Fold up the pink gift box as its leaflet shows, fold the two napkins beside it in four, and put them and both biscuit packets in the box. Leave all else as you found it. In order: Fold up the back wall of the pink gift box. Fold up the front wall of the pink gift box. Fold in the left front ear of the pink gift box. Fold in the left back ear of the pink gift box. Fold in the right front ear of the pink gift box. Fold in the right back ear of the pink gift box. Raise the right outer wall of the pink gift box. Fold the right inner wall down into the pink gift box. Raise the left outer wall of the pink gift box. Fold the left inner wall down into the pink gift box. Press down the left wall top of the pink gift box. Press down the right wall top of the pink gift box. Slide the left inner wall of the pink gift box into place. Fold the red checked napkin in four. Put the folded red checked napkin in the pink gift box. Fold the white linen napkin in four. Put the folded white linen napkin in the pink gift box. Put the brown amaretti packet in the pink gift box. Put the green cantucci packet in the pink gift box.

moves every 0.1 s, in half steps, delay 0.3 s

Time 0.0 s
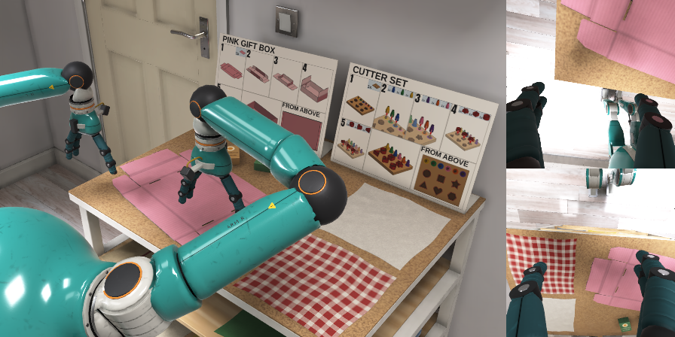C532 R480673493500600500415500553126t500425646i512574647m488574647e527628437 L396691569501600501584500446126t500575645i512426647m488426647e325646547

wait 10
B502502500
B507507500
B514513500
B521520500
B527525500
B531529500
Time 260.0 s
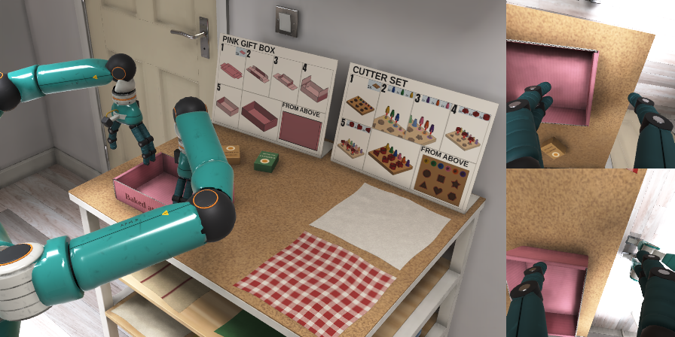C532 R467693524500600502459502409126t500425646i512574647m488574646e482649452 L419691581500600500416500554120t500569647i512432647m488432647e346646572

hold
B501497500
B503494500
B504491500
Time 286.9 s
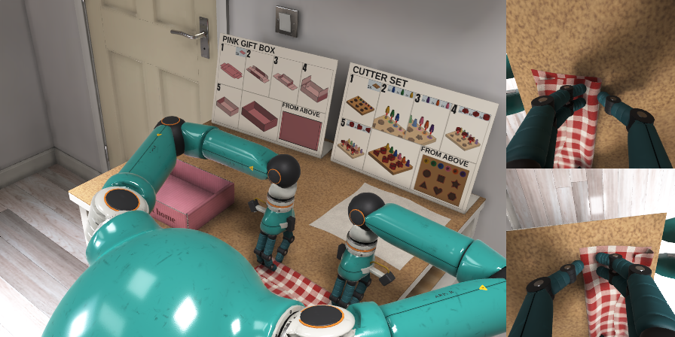C532 R552718467495600494432492427016t500481646i512515647m488515647e605660415 L514718503495600494567508573015t500518646i512486647m488486647e453661545

Ri500495500m500495500 Lt500494500i500505500m500505500
R497504496t500507499i500495500m500495500 L498504498t500495500i500506500m500506500
Rt500507499i500495500m500495500 Lt500495500i500505500m500506500
Ri500494500m500495500 Lt500494500i500504500
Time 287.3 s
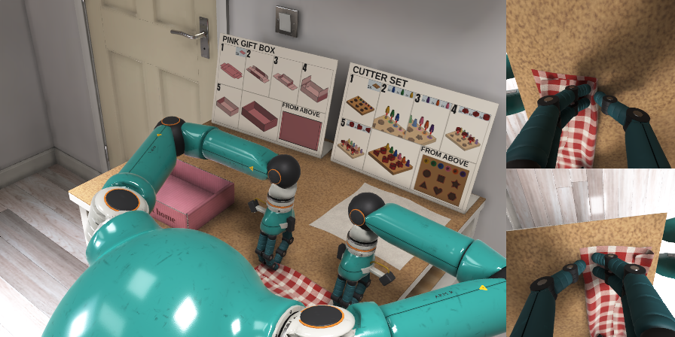C532 R552718467495600494432492427007t500486646i512509647m488509647e605660415 L514718503494600494568509573003t500513646i512493647m488493647e453662545

R498506498t500506500m500495500 Lt500493499
Rt500507497i500495498m500496498 Lt500492496i500506497m500507497
Rt500517491i500487493m500489494 Lt500482491i500514493m500514493
R497504496t500526485i500481489m500482490 Lt500473484i500521488m500521488
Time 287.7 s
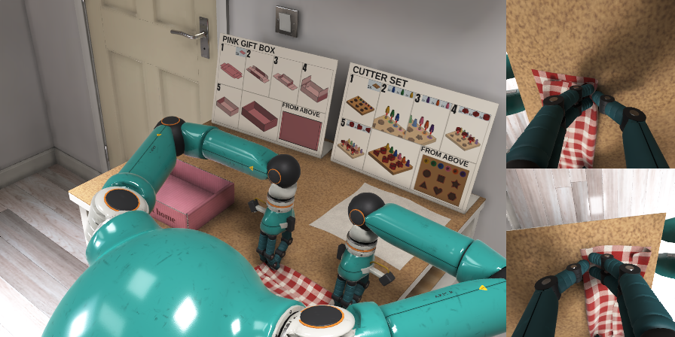C532 R552718467494600494432492427000t500489646i512505647m488504647e605660415 L514718503494600494568508573000t500510647i512497648m488497648e453662545

Rt500526484i500481489m500481489 L497504496t500471482i500523487m500522487
R500502498t500523486 Lt500472483
R500504500t500521487
R500504500m500484491 Li500522488
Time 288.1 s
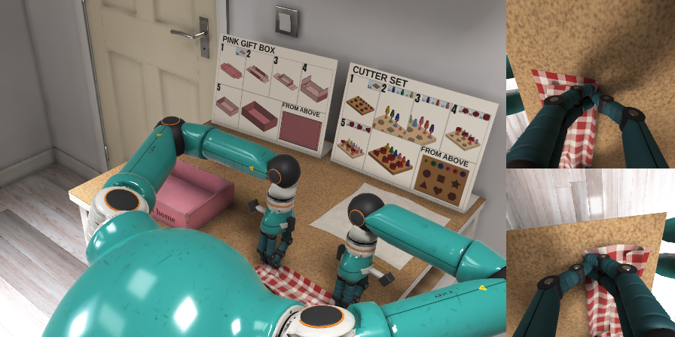C532 R551718467494600493432491427000t500496644i512499645m488499645e604661415 L514718503494600494568508573000t500509646i512498647m488500647e453662545

R500506500 L498504498
hold
hold
L498506500
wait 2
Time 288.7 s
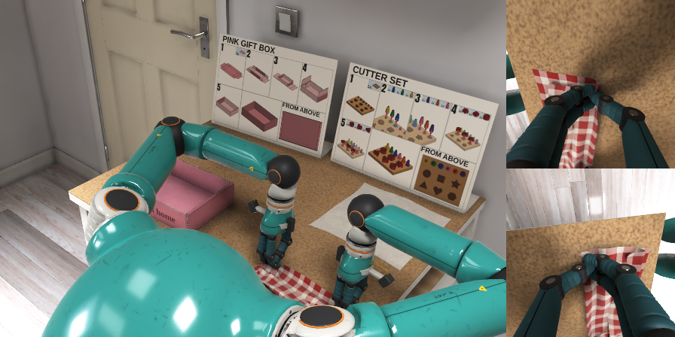C532 R551719467494600493432491427000t500498643i512498644m488498645e605661415 L514718502494600494568509573000t500508646i512499647m488500646e453662545

R500496502i500484491 L498498500
R500488502 L498488500
R500482500 L500482500
R500480500m500484491 L500480500
R500482500 L500480500
R502482500 L500482500
L502490500
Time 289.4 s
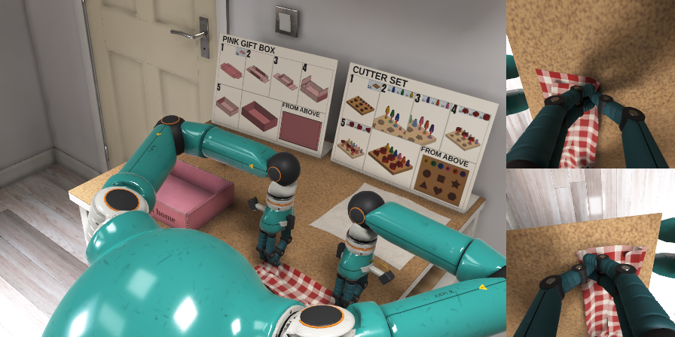C532 R551717467494600493432491427000t500498643i512498645m488498645e604660415 L513716502494600493568509573000t500508646i512498647m488500646e453661545

R500496500t500503499i500501500m500501500
Rt500502499 L500500500
Rt500499500i500503501m500503501
Rm500502500
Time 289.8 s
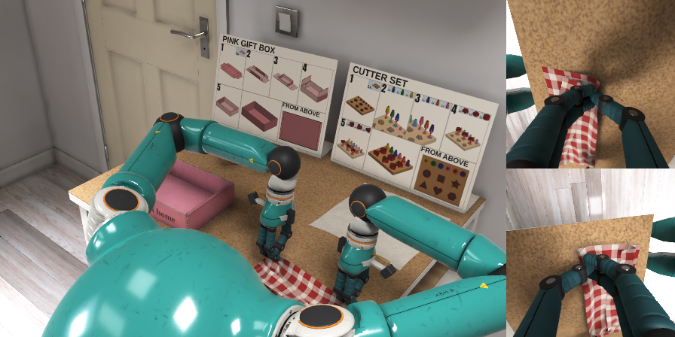C532 R551713467494600493432491427000t500498643i512498645m488498645e604658415 L513712502494600493568509573000t500508646i512498647m488500646e453659545

Rt500498500i500502500m500503500
Ri500503500
hold
Rm500502501
Rt500494501i500506502m500506502
R500502500t500486501i500515502m500515502
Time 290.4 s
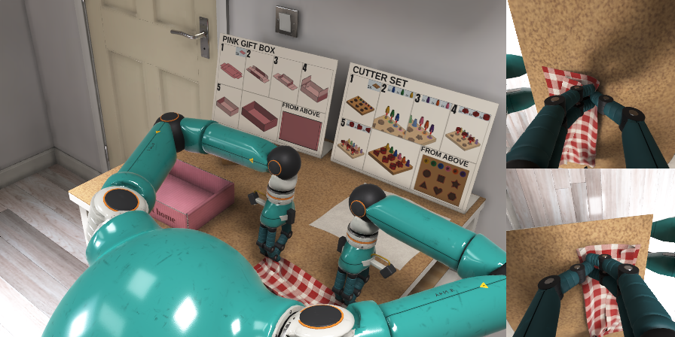C532 R551713467494600493432491427000t500496644i512502645m488502645e604658415 L514712502494600493568509573000t500508646i512498647m488500646e453659545

R500502502498498502500t500480502i500518502m500521502
R500504502497498505500t500484501i500516501m500517501
R498504500495500505500i500510500m500510500
R498506500493500505500t500497500i500505500m500504500
R498506502493500505500m500501500
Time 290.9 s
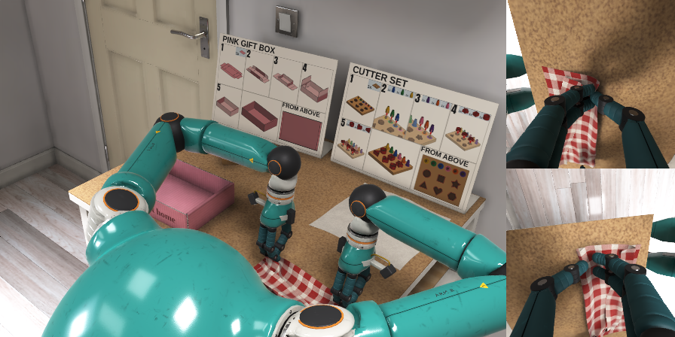C532 R551713467493600493433490426012t500484645i512513647m488514647e604658415 L513712502494600493568509573000t500508646i512498647m488500646e453659545

R498506502493500507500t500501500
R498506502493500507500i500499500m500499500
R500506502495500505500
R500508502496500503500t500501500
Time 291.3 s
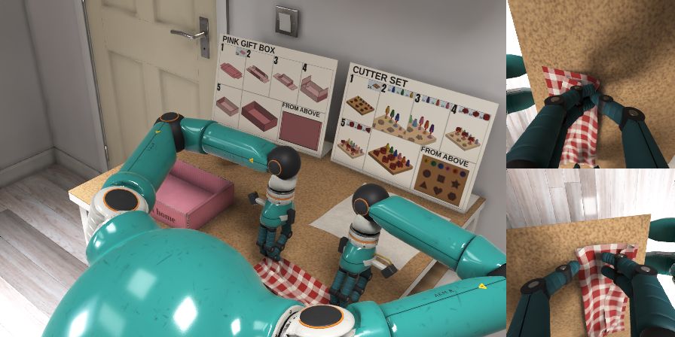C532 R551714467489599488434484427030t500476645i512523647m488523647e604660416 L513712502494600493568509573000t500508646i512498647m488500646e453659545

R500510500
hold
hold
hold
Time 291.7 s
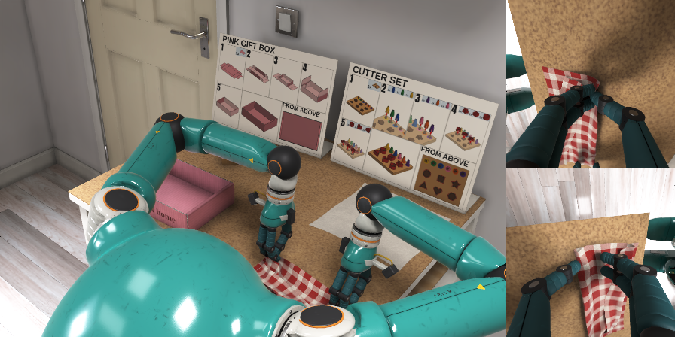C532 R551716468485598484434478428029t500477645i512522647m488522647e604661417 L513712502494600493568509573000t500508646i512498647m488500646e453659545

R500504500
R500510502
R500514502
R500514500
